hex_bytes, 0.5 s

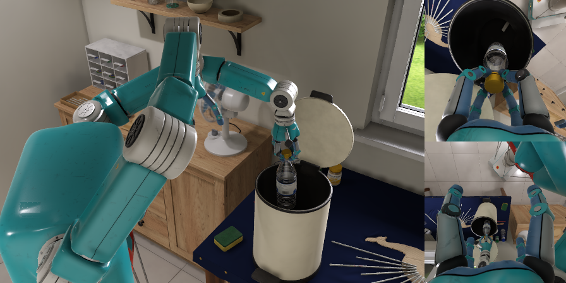R -68 532 856, 0 100 0, -15 0 99, 126, tips 0 -73 123, 72 0 123, 0 72 123, -72 0 123. L 208 816 1114, 10 100 0, -72 7 -69, 21, tips 0 16 123, 17 0 123, 0 -18 123, -17 0 122. Camera 2023, -2 56 83, 100 3 0

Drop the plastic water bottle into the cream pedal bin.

80080080080080080000080080080080080080080080080080080080081C884C8F800800800F2F800800800800800800800800800800800800
